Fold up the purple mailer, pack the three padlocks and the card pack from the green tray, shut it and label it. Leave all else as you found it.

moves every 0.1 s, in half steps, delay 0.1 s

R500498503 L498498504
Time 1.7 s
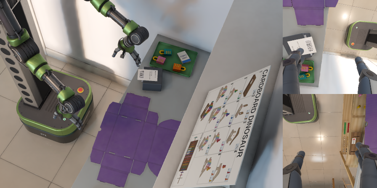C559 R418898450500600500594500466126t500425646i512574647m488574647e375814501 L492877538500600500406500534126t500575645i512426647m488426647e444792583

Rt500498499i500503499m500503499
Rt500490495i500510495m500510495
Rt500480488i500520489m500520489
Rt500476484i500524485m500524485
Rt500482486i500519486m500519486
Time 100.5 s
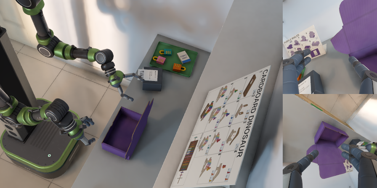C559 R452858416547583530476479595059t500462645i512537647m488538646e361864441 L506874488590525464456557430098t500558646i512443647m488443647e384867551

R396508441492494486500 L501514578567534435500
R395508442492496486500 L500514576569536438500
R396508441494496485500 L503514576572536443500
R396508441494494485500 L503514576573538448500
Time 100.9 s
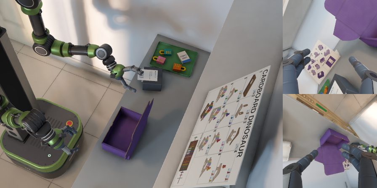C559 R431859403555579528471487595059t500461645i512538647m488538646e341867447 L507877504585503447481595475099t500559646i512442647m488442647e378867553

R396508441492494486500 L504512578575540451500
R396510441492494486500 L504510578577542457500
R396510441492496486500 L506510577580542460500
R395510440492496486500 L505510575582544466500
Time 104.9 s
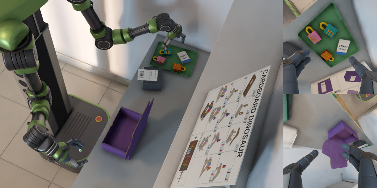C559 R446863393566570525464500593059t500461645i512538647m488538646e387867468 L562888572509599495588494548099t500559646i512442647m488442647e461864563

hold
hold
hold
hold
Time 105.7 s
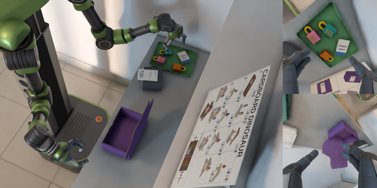C559 R447863393566571525464501593059t500461645i512538647m488538646e387867468 L564889573509600495588495547097t500558646i512443646m488443647e463863563

L588558520506510508500t500489500i500511500m500511500
L555572512506510508500t500492500m500506500
L526578506505508507500t500498500i500503500m500502500
L504556502503506505500t500493499i500506500m500506500
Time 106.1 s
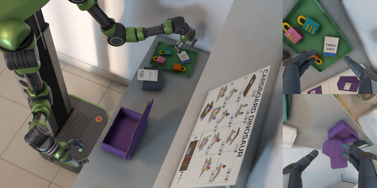C559 R447863393566571525464501593059t500461645i512538647m488538646e387867468 L581901576501600499591499542069t500543646i512457646m488457647e479856565

L497528500t500483498i500514499m500514499
Lt500500499i500500501m500501500
Lt500506500i500496500m500496500
Lt500509501
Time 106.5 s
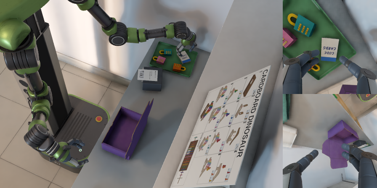C559 R447863393566571525464501593059t500461645i512538647m488538646e387867468 L581906576500600500592500540056t500536645i512463647m488464647e479856565

hold
L498500501
L498520501
L498542501
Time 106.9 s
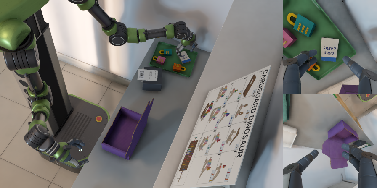C559 R447863393566571525464501593059t500461645i512538647m488538646e387867468 L581907576500600500592500540066t500543645i512459646m488459647e479856565

L498554501
L500550503
L500538503
L498528501
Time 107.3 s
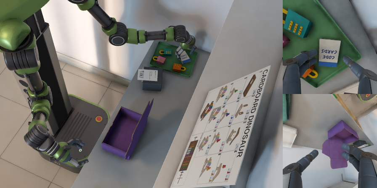C559 R447863393566571525464501593059t500461645i512538647m488538646e387867468 L581916577500600500592500540066t500543646i512459646m488459646e479856565

hold
hold
hold
Lt500496500i500504500m500504500
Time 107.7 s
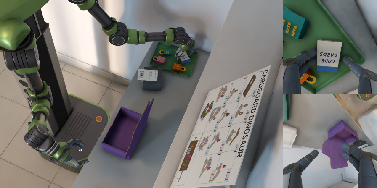C559 R446863393566571525464501593059t500461645i512538647m488538646e387867468 L581918577500600500592500540066t500543646i512459646m488459646e479856565

Lt500488500i500512500m500512500
L497502500t500488500
Lt500499500i500501500m500501500
Lt500492498i500505499m500505499
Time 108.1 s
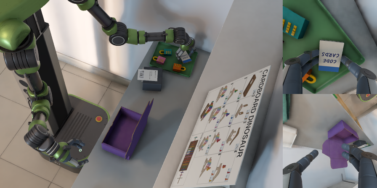C559 R447863393566571525464501593059t500461645i512538647m488538646e387867468 L582918577500600500592500540053t500536646i512466647m488466647e479856565

Lt500483496i500511498m500511498
Lt500477494i500516497m500516497
Lt500480495i500517497m500516497
Lt500479494i500519496m500519496
hold
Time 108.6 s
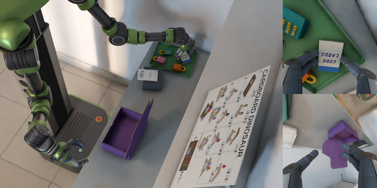C559 R447863393566571525464501593059t500461645i512538647m488538646e387867468 L581918577500600500592500540050t500533645i512466646m488466646e479856565

hold
L498460501500508500500
L498418501498516501500
L498384501498522501500
L494380495498524501500
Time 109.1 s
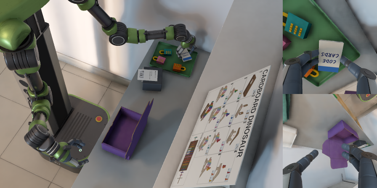C559 R447863393566571525464501593059t500461645i512538647m488538646e387867468 L582910577499600500594501534050t500533645i512466646m488466646e479856565

L479394478500520500500
L461418456501516502500
L434452425501516502500
L413478395500520503500
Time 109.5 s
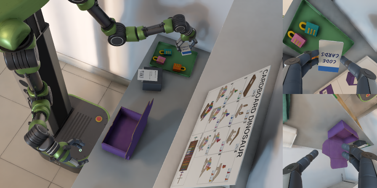C559 R447862393566571525464501593059t500461645i512538647m488538646e387867468 L577892572499600500597501523050t500533645i512466646m488466646e478857565

L398494379500524503500
L392498373500528503500
L389500373500530503500
L390500374498530501500
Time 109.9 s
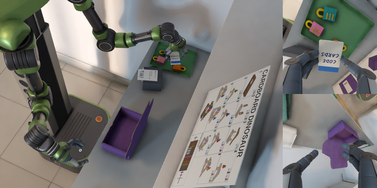C559 R447863393566571525464501593059t500461645i512538647m488538646e387867468 L559890551498600501600501507050t500533645i512466646m488466646e464863559

L392502373498528501500
L392502373498526501500
L392502373498524501500
L392500373498524501500
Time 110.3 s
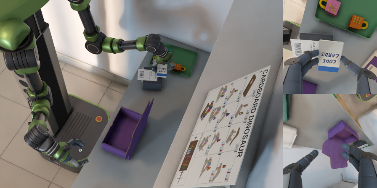C559 R447863393566571525464501593059t500461645i512538647m488538646e387867468 L540891528499600501599501490050t500533645i512466646m488466646e449866557

L392500373498524501500
L392500373498524501500
L392502373497524500500
L394502372497524500500
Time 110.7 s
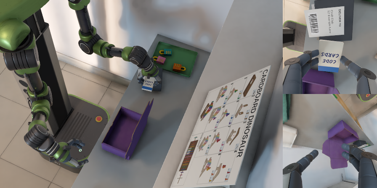C559 R447863393566571525464500593059t500461645i512538647m488538646e387867468 L518891502499600501596501473050t500533645i512466646m488466646e440867557

L397502370497522500500
L402500366497522500500
L418500357
L433500351
